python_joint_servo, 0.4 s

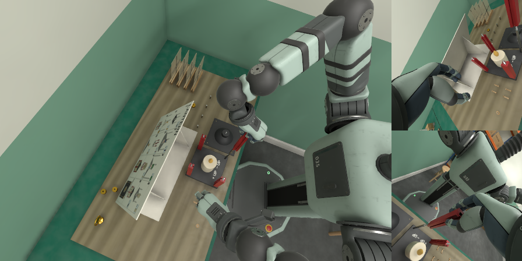R joints 147 14 43 98 26 -86 -150, 365 -78 330, 0 0 -100, -96 27 0, 13, tips 13 24 105, 20 50 106, 5 50 105, -8 36 47. L joints 162 29 22 124 14 -13 -42, 455 141 290, 1 0 -100, -78 63 0, 39, tips 13 -14 104, 20 -66 105, 6 -66 105, -8 -34 55. Torso joints 727. Base. Camera 540 168 880, -2 -39 -92, -99 -14 8
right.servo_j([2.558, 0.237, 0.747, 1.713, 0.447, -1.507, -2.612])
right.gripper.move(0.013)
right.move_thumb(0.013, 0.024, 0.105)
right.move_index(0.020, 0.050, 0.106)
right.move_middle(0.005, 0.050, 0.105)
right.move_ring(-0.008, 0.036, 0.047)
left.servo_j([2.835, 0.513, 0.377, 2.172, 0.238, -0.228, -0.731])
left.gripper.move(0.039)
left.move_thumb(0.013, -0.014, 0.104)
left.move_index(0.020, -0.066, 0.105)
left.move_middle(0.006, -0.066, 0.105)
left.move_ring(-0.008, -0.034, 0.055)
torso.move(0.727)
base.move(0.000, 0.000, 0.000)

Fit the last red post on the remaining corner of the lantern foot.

right.servo_j([2.550, 0.222, 0.740, 1.716, 0.436, -1.496, -2.621])
right.gripper.move(0.000)
right.move_thumb(0.015, 0.037, 0.101)
right.move_index(0.018, 0.041, 0.103)
right.move_middle(0.005, 0.045, 0.103)
left.move_index(0.021, -0.066, 0.105)
